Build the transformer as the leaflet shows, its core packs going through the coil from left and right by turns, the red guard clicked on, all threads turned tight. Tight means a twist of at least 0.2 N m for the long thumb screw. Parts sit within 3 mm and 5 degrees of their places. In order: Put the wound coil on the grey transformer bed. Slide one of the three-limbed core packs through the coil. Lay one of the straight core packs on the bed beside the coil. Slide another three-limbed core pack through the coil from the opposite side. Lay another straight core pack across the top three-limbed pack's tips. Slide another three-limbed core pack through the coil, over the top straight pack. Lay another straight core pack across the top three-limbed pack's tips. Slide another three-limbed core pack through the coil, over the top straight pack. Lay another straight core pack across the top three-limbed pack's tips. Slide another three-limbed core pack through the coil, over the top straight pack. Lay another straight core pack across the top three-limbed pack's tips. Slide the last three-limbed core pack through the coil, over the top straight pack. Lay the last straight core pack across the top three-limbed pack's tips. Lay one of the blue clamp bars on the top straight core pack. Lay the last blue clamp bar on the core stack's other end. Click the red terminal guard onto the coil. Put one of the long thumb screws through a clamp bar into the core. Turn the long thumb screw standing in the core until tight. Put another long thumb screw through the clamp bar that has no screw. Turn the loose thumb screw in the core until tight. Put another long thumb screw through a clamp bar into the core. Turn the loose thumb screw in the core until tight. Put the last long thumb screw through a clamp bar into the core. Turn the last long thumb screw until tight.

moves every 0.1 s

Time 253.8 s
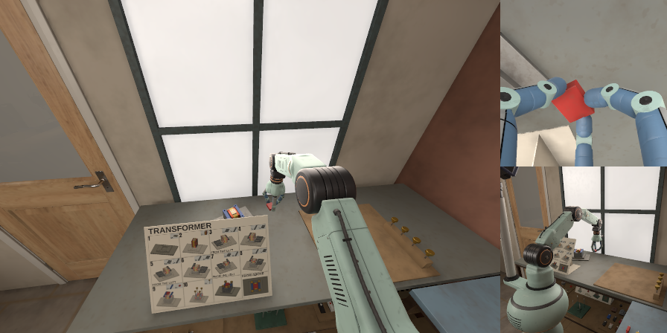C532 R525651404497600499580502441029t500472646i508505639m475515646e542559324

R449491496500495502500
R449490496500495501500
R448491496500495501500
R448491496500496501500
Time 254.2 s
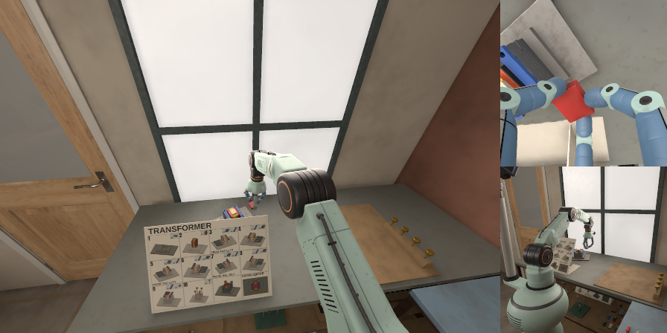C532 R505647402496600499584503446029t500472646i508505639m475515646e531560322

R452493496500496501500
R455496497500496501500
R462501497
R471507497500499501500
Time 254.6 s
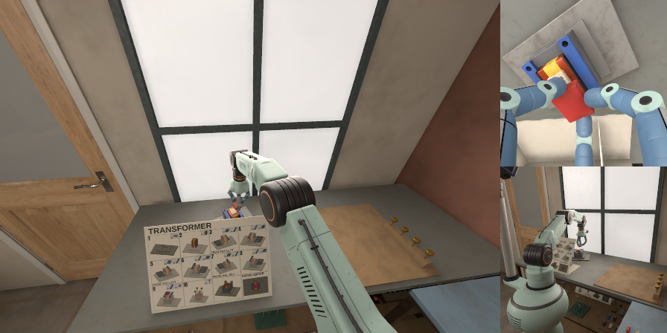C532 R484645400495600499587504450029t500472646i508505639m475515646e522566322

R482512499500499501500
R492513500
R498509500
hold
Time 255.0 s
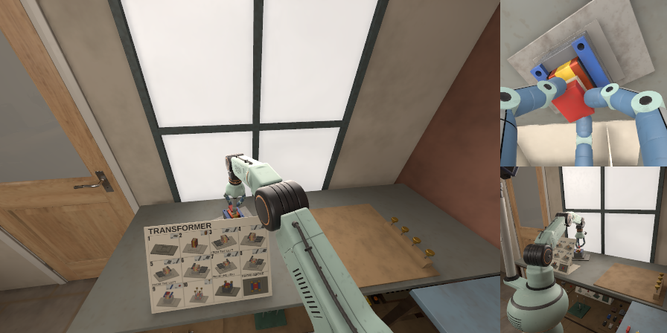C532 R480650399494600498587504451029t500472646i508505639m475515646e519570323

hold
hold
R501501500
R500502500500500499500
R500503500500499498500
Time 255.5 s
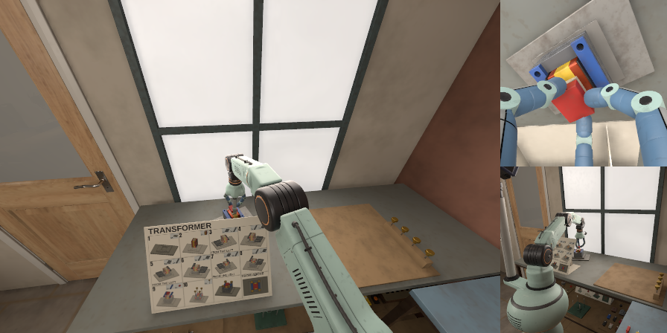C532 R480650399495600498587504451029t500472646i508505639m475515646e519570323

R499504500
R499504500500499499500
R500504500499499498500
R500504500
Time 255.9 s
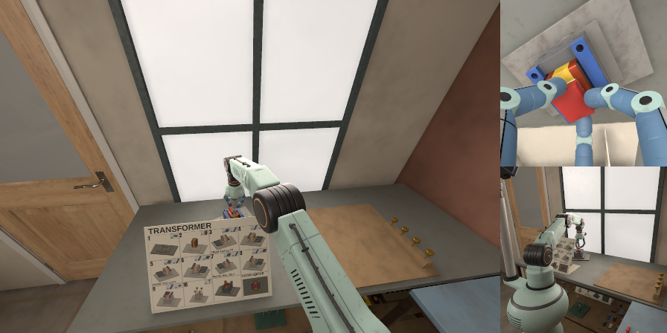C532 R480652399497600498588501453029t500472646i508505639m475515646e518572323

R499505500
R500505500
R500505500
R500505500
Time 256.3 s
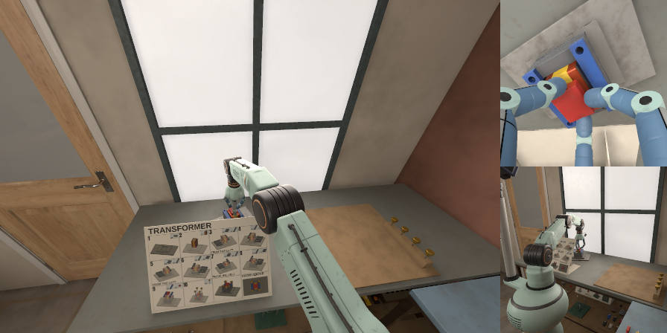C532 R480654399498600497588501453029t500472646i508505639m475515646e518574324

R500506500
R500507500
R500508500m515480490
R500510500t500515495i499499500m516480490
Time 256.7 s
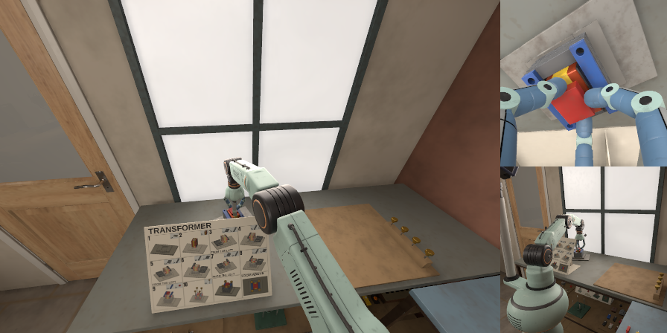C532 R480655399497600498588501453028t500473646i508505639m475515646e517574324

R500512500500500499500t500516494i498500499m517478489
R500514500t500519493i496497498m523486490
R500516500m523486489
R500519500t500519492i495497497m524484488
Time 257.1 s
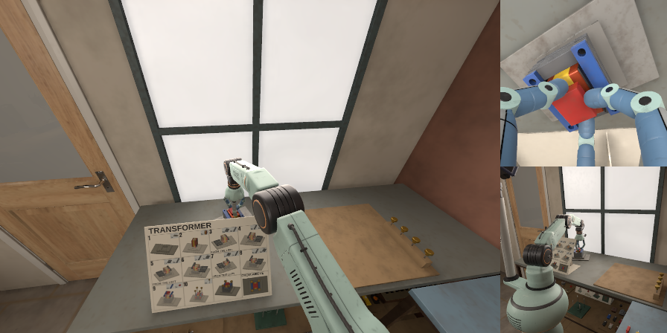C532 R479656400497600499588502452027t500474645i508505639m476518645e517574325

R501521500t500518493m523483489
R500501502500500500500
hold
hold
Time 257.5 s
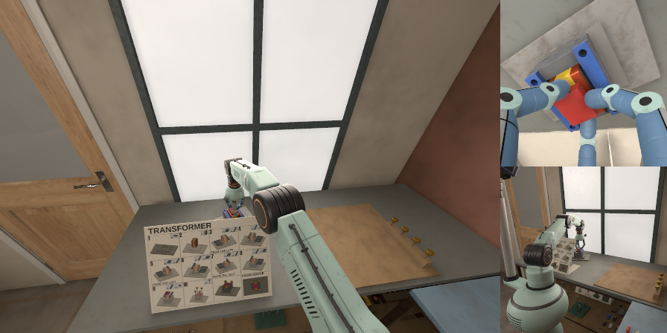C532 R479655400496600498588503452027t500476645i508506640m477520645e518573324

Ri495495496m523480488
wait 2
Rt500512495i500499500m517483492
Rt500509497m514488495
Rt500503499i500499500m505496499
Rt500499500i500500499m499500500
Rt500497500i502501500m498501500
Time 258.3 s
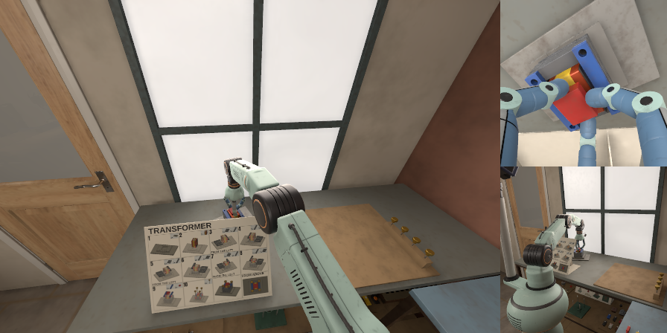C532 R479655400496600499588503452029t500474645i509506640m475520646e518574324

Rt500495500i504502500m497502500
Rt500487501i519510505m489503501
Rt500489501i520511506m486503501
Ri518510505m485503501
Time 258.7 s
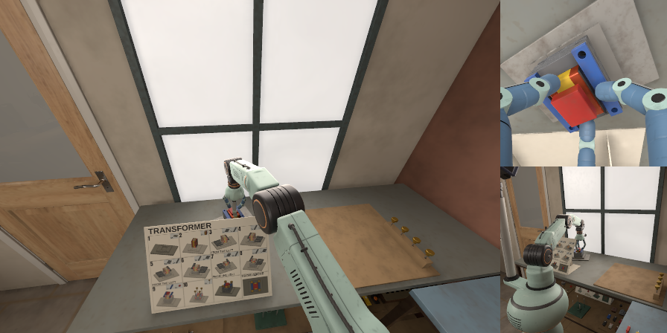C532 R479655400496600499588503452051t500463646i522514644m469522646e518574324

Ri510505502m487501500
Ri506503501m490501500
Rm497499501
R500498500m507497501
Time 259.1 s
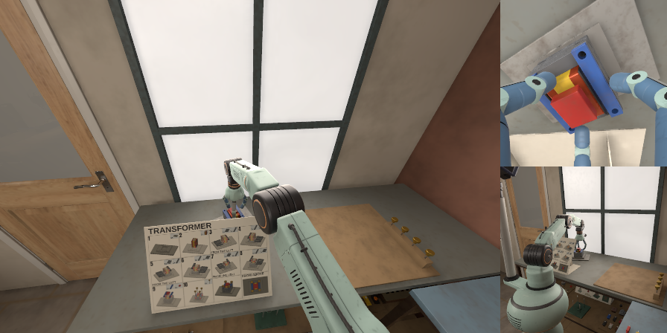C532 R480656400496600499588502452067t500461647i532519646m457523646e518574324

R500495500m509497500
R500492500
R500490500m504499500
R500493500
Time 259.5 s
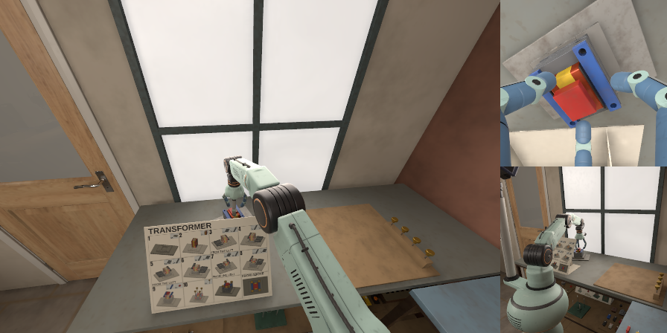C532 R480652400496600499588503452062t500461647i533519646m465520646e518572323

R500497500
hold
hold
R495490494500498498500t500506500i495497500m505497500
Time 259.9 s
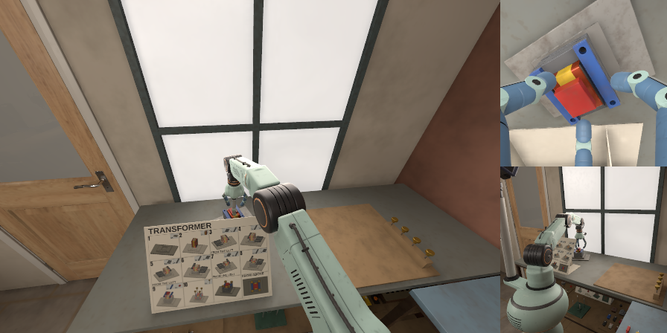C532 R479651399497600499588502453061t500461647i533519646m466520647e518572323

R491482490501496496500t500512500i490494500m510494500
R493491492501497497500t500512500m511494500
R498507497t500512500i490494500m511494500
R500512500t500512500i490494500m511494500
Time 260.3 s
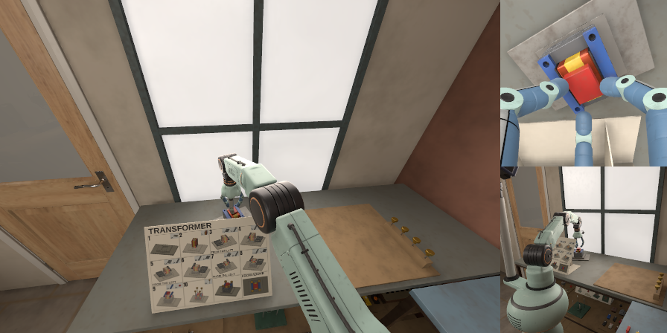C532 R477649397500600500590500456037t500474647i524514646m477514647e516569321

R500509500t500512500i490494500m511494500
R500505500t500505500i491495500m505497500
Rt500504500i496498500m505497500
R500500500t500502499i498499499m503498498
